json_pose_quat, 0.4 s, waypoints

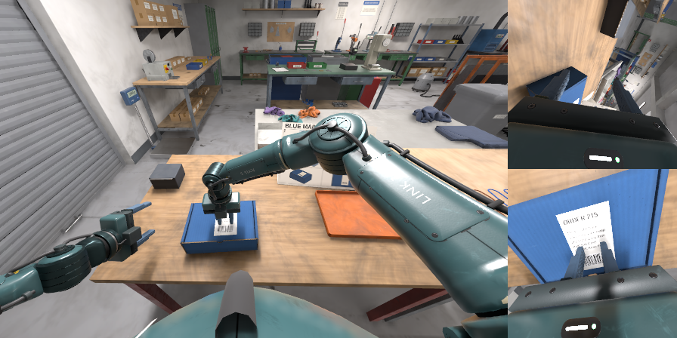R 455 69 91, 1 0 -100, -1 -100 0, 29. L 434 298 155, 83 -17 -52, 53 0 85, 80. Base. Head -4 40. Camera 114 -6 606, 76 -5 -64, -7 -100 0
{"right": {"position": [0.455, 0.069, 0.091], "rotation": [0.002, 1.000, -0.007, 0.003], "gripper": 0.029}, "left": {"position": [0.434, 0.298, 0.155], "rotation": [0.396, 0.646, 0.587, 0.287], "gripper": 0.080}, "base": [0.000, 0.000, 0.000], "head": [-0.069, 0.699]}

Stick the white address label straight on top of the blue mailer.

{"right": {"position": [0.448, 0.069, 0.098], "rotation": [0.003, 1.000, -0.007, 0.002], "gripper": 0.030}, "left": {"position": [0.434, 0.297, 0.155]}, "base": [0.000, 0.000, -0.001]}
